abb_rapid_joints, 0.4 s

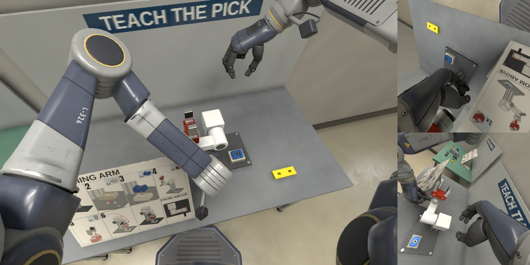R joints 36 104 -95 66 138 -74 -65, 543 -121 433, 0 0 -100, 0 100 0, 28, tips 15 25 124, 24 68 126, 6 68 126, -10 40 66, -22 39 59. L joints -10 91 -128 106 52 -73 31, 357 14 198, 50 61 -61, -19 77 61, 7, tips 15 -35 125, 24 -57 126, 6 -57 126, -10 -40 66, -21 -39 60. Torso joints 682. Base. Head 0 57. Camera 104 -1 790, 54 0 -84, 0 -100 0
T_ROB_R: MoveAbsJ [36.2,104.4,-94.8,66.0,138.0,-74.0,-65.0], vmax, fine, tool0;
T_ROB_R: g_MoveTo 27.7;
T_ROB_R: Set_thumb [14.7,25.3,124.5];
T_ROB_R: Set_index [23.5,67.8,125.7];
T_ROB_R: Set_middle [5.9,68.2,125.7];
T_ROB_R: Set_ring [-9.8,40.1,65.8];
T_ROB_R: Set_little [-21.6,39.3,59.1];
T_ROB_L: MoveAbsJ [-9.6,90.5,-127.9,106.0,51.5,-73.3,31.1], vmax, fine, tool0;
T_ROB_L: g_MoveTo 6.9;
T_ROB_L: Set_thumb [15.2,-35.2,125.3];
T_ROB_L: Set_index [23.7,-57.3,125.9];
T_ROB_L: Set_middle [6.2,-56.9,125.7];
T_ROB_L: Set_ring [-9.9,-40.2,66.4];
T_ROB_L: Set_little [-20.9,-39.2,60.0];
Set_torso [682.3];
Set_base [0.0,0.0,0.0];
Set_head [0.1,57.0];

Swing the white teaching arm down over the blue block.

T_ROB_R: g_MoveTo 27.6;
T_ROB_R: Set_thumb [14.8,25.4,124.5];
T_ROB_R: Set_middle [5.6,67.7,125.7];
T_ROB_R: Set_ring [-9.9,40.0,65.8];
T_ROB_R: Set_little [-21.4,39.2,58.5];
T_ROB_L: MoveAbsJ [-9.3,90.8,-127.7,106.5,51.7,-73.5,31.0], vmax, fine, tool0;
T_ROB_L: g_MoveTo 0.0;
T_ROB_L: Set_thumb [16.2,-47.7,120.3];
T_ROB_L: Set_index [22.4,-50.1,123.5];
T_ROB_L: Set_middle [5.7,-50.5,122.6];
T_ROB_L: Set_ring [-9.9,-40.2,64.4];
T_ROB_L: Set_little [-21.1,-39.3,59.2];
Set_base [0.0,-0.1,0.0];
Set_head [0.0,56.9];
